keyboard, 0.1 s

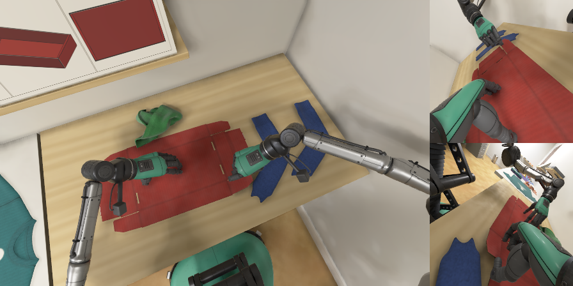R 94 646 152, -6 100 -3, -92 -7 -38, 24, tips 18 19 107, 17 72 108, 6 43 74, -10 40 66, -22 39 59. L -173 661 150, 2 100 2, -93 3 -37, 96, tips 15 11 123, 21 -106 124, 4 -107 125, -13 -107 122, -28 -104 102. Base. Camera 676, 0 93 38, 100 0 0

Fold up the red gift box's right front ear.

R> a1 r3 s1 x15 L> x9
